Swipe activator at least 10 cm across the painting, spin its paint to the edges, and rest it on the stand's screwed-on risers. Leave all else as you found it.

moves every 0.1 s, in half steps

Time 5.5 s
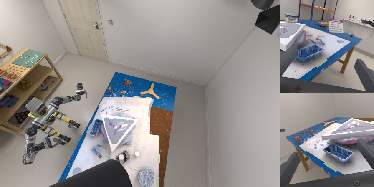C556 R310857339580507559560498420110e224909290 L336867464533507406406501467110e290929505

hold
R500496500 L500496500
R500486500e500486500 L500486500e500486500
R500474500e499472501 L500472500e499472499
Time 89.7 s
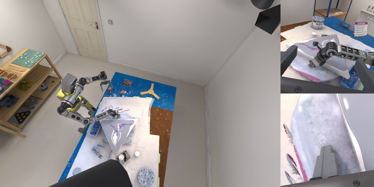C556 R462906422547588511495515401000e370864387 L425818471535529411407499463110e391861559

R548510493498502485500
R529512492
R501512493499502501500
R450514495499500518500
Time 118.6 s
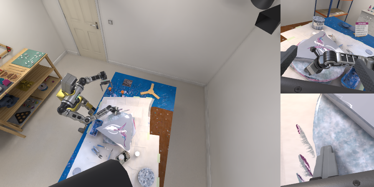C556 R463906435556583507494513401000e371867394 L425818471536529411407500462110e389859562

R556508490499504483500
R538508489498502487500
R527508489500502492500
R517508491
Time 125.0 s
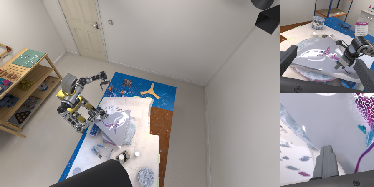C556 R420891413523597503488506401000e358863365 L425818471536529411407500462110e389859562

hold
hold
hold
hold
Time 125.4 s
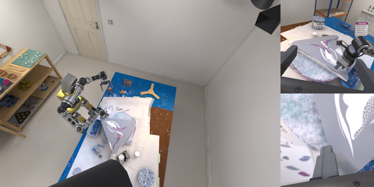C556 R420891413523597503488506401000e358863365 L425818471536529411407500462110e389859562

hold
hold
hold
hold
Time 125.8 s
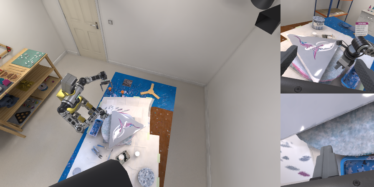C556 R420891413523597503488506401000e358863365 L425818471536529411407500462110e389859562

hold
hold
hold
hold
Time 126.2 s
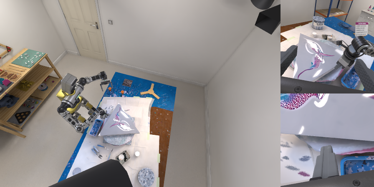C556 R420891413523597503488506401000e358863365 L425818471536529411407500462110e389859562

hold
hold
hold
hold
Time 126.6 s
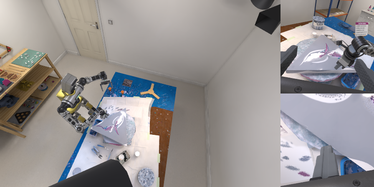C556 R420891413523597503488506401000e358863365 L425818471536529411407500462110e389859562

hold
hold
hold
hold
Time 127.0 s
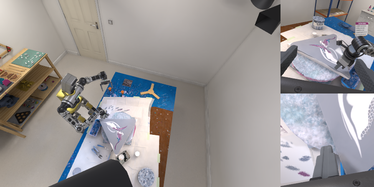C556 R420891413523597503488506401000e358863365 L425818471536529411407500462110e389859562

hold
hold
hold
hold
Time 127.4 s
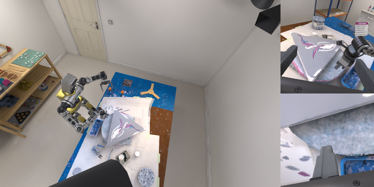C556 R420891413523597503488506401000e358863365 L425818471536529411407500462110e389859562

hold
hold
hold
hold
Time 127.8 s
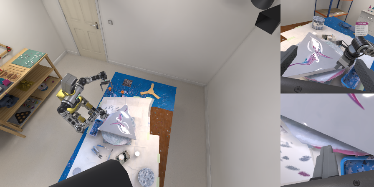C556 R420891413523597503488506401000e358863365 L425818471536529411407500462110e389859562

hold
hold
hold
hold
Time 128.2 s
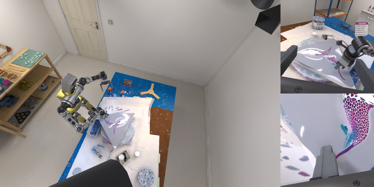C556 R420891413523597503488506401000e358863365 L425818471536529411407500462110e389859562

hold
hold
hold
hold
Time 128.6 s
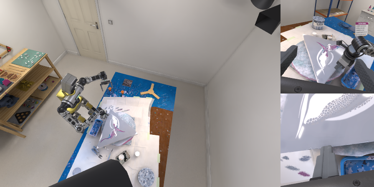C556 R420891413523597503488506401000e358863365 L425818471536529411407500462110e389859562

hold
R495502490
R474508443496502502500
R453522383490506502500
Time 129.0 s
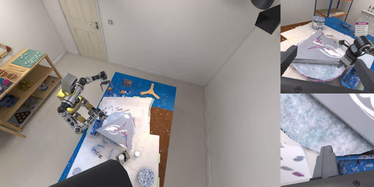C556 R416892404523597500487503401000e355863362 L425818472536529411407499462110e389859562

R468556314485510502500
R500586271483512501500
R553570279483510492500
R598538310482506481500
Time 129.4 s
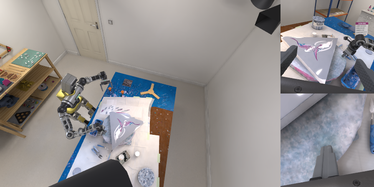C556 R421907359526596487479492403000e338864348 L425818471536529411407500462110e389859562

R618514356482504472500
R618506402483500465500
R608506440486498465500
R594506464490498469500
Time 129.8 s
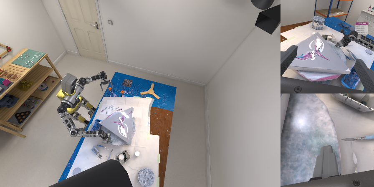C556 R446906338549584477476488404000e346863353 L425818472536529411407500462110e389859562

R573506480492496476500
R556508492494496483500
R541508497497498489500
R530508500498500493500
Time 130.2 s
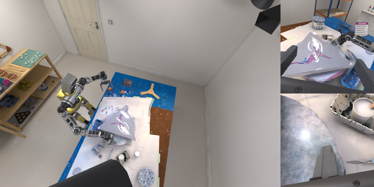C556 R457906336560576476477487404000e352864359 L425818472536529411407500462110e389859562

R517508502498500496500
hold
hold
R500506506
R495494520503502508500
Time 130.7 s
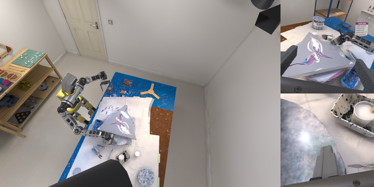C556 R458906336561575475476487404000e353864360 L425818471536529411407500462110e389859562

R486482539503502517500
R480484566504504525500
R471496575505506530500
R479516552505504521500
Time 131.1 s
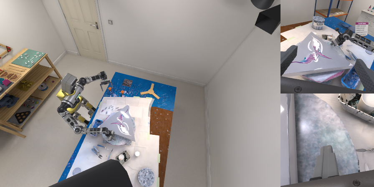C556 R453904347546585475476486404000e356861361 L425818471536529411407500462110e389859562

R494526521
R514522502499500499500
R530510498498498493500
R523510499500498494500
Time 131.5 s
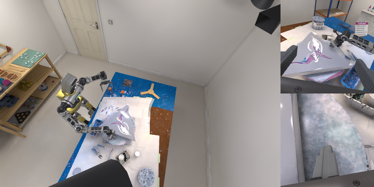C556 R455906349546585475475485404000e358861364 L425818471536529411407500462110e389859562

R502510504501500501500
R453512519506502517500
R407514544511502532500
R367518611521498547500
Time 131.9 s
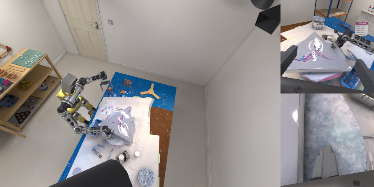C556 R446906353536590477475486404000e354862360 L425818471536529411407500462110e389859562

R359518683532492554500
R443516761538482530500
R550506804537476496500
R625460789533478471500
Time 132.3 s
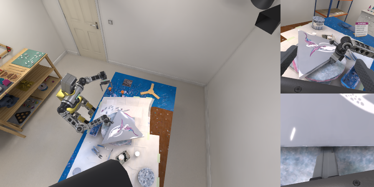C556 R435907403519598503488505401000e361866370 L425818471536529411407500462110e389859562

R651406737525484458500
R606366653516492465500e558432617
R538362576
R496410507501502496500
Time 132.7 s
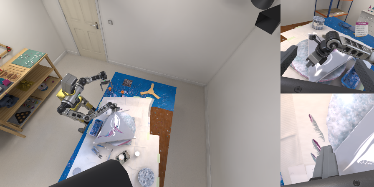C556 R456883439538591516498518402000e375853396 L425818472536529411407500462110e390859562

R473472461497504500500
R456510427495504506500
R444518407493506507500
R438518399490506507500
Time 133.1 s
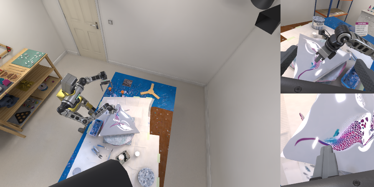C556 R447881425536593511494514401000e370855382 L425818471536529411407499462110e390859561

R437520398489506509500
R437520398490506510500
R437520398490508510500e448520432
R437520398490508510500
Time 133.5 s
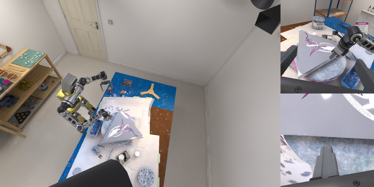C556 R433885402531595502488506401000e360860366 L425818471536529411407499462110e390859562

R437520398490506510500
R437520398492506509500
R438518399490506507500
R449516414490506507500
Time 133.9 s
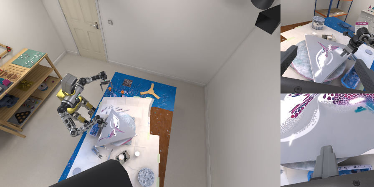C556 R419889380525597494483498401000e345861352 L425818471536529411407500462110e390859562

R460512435493504507500
R477506463
R492502488499502501500
hold
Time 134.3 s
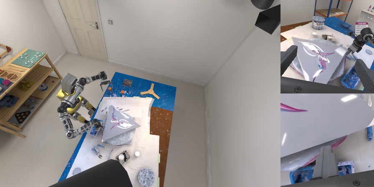C556 R414891371521597491481495402000e339861348 L425818471536529411407500462110e390859562

R500500500
hold
hold
hold
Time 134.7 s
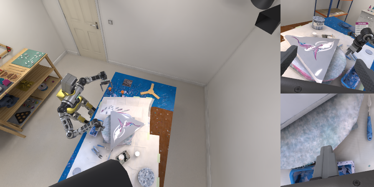C556 R413891371521597490481494402000e339861348 L425818471536529411407500462110e390859562

hold
hold
hold
hold
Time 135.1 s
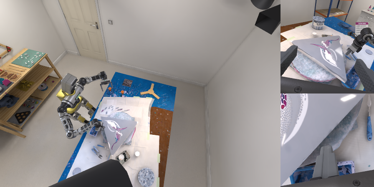C556 R414891371521597490481494402000e339861348 L425818471536529411407500462110e390859562

hold
hold
hold
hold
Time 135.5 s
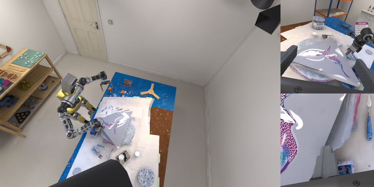C556 R414891371521597490481494402000e340861348 L425818471536529411407500462110e390859562

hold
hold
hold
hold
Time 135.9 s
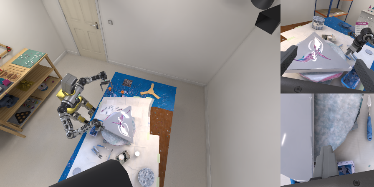C556 R414891371521597490481494402000e340861348 L425818471536529411407500462110e390859562

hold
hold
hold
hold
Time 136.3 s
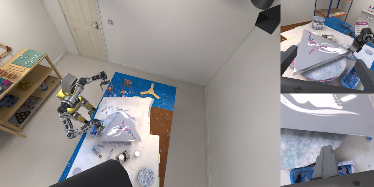C556 R414891371521597490481494402000e340861348 L425818471536529411407500462110e390859562

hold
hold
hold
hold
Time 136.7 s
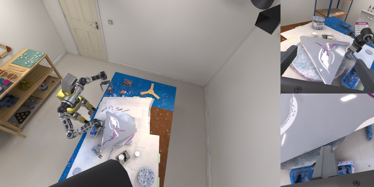C556 R414891371521597490481494402000e340861348 L425818471536529411407500462110e390859562

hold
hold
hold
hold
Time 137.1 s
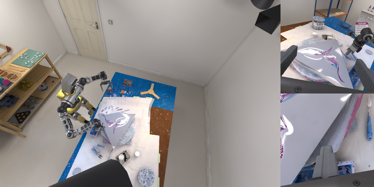C556 R414891371521597490481494402000e340861348 L425818471536529411407500462110e390859562

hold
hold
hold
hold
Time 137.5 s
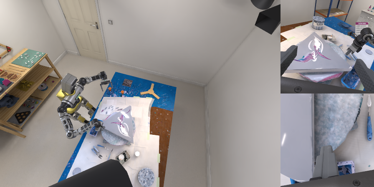C556 R414891371521597490481494402000e340861348 L425818471536529411407500462110e390859562

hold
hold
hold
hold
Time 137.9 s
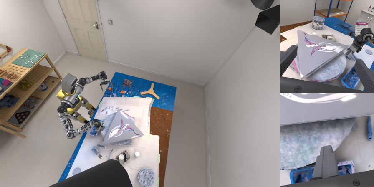C556 R414891371521597490481494402000e340861348 L425818471536529411407500462110e390859562

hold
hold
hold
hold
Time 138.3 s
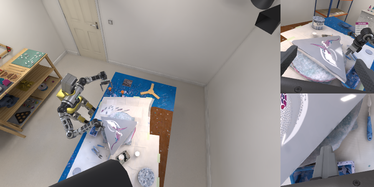C556 R414891371521597490481494402000e340861348 L425818471536529411407500462110e390859562

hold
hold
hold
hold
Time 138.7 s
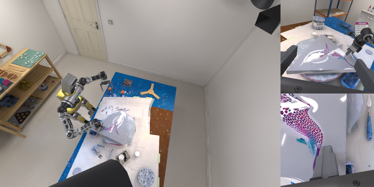C556 R414891371521597490481494402000e340861348 L425818471536529411407500462110e390859562

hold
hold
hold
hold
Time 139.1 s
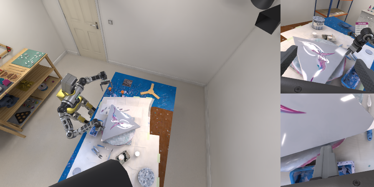C556 R414891371521597490481494402000e340861348 L425818471536529411407500462110e390859562

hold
R492508564504496498500
R491524636510492498500
R525558693514488500500
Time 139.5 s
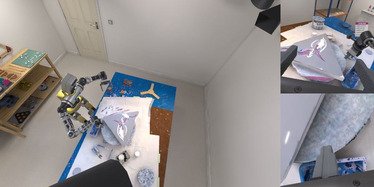C556 R412893385522597494484498401000e343864351 L425818471536529411407500462110e390859562

R571586720517488497500
R617572697515490487500
R651538655512492476500
R657512605507496466500
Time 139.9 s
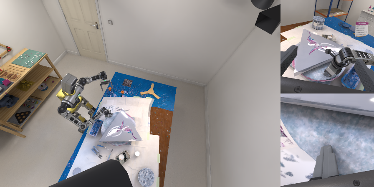C556 R436907427531595507492510401000e364870379 L425818471536529411407500462110e390859562

R641506557504500460500
R617506524500502462500
R596506505499502469500
R573508495498502476500
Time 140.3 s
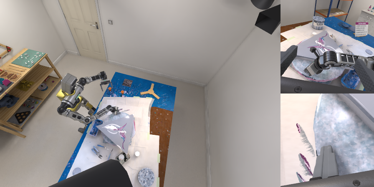C556 R463906435556583507494512401000e370867394 L425818471536529411407500462110e390859562

R556508490499502483500
R539508490500502489500
R527508489500502492500
R514508491
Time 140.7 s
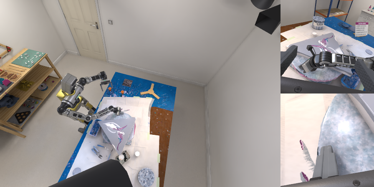C556 R472906434565576506495513401000e372866398 L425818471536529411407500462110e390859562

R507510493
hold
hold
R500508494
R498498493
